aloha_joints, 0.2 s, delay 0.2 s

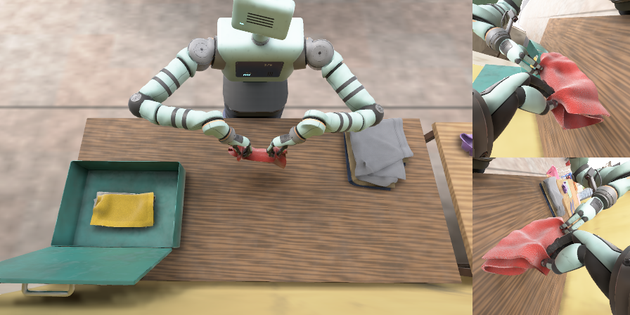R joints 84 64 -55 122 108 -69 0, 464 -69 203, 31 0 -95, 0 100 0, 5, tips 15 33 104, 20 50 105, 4 50 105. L joints 71 56 -38 122 108 -85 6, 463 74 202, 31 0 -95, -2 100 0, 5, tips 11 -40 102, 18 -54 105, 4 -61 105. Torso joints 183. Base. Camera 808 -77 1135, -33 -1 -94, -1 100 -1
[1.239, 0.980, -0.659, 2.132, 1.880, -1.489, 0.103, 0.06, 0.011, -0.040, 0.102, 0.018, -0.054, 0.105, 0.004, -0.061, 0.105, 1.458, 1.119, -0.952, 2.127, 1.886, -1.203, 0.004, 0.06, 0.015, 0.033, 0.104, 0.020, 0.050, 0.105, 0.004, 0.050, 0.105, 0.183, 0.000, 0.000, 0.000]

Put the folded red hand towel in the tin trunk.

[1.332, 0.957, -0.655, 2.024, 1.939, -1.522, 0.050, 0.00, 0.017, -0.064, 0.087, 0.017, -0.034, 0.097, 0.004, -0.050, 0.101, 1.514, 1.119, -0.925, 2.034, 1.972, -1.246, -0.069, 0.00, 0.017, 0.063, 0.086, 0.016, 0.029, 0.095, 0.004, 0.039, 0.100, 0.183, 0.000, 0.000, 0.000]
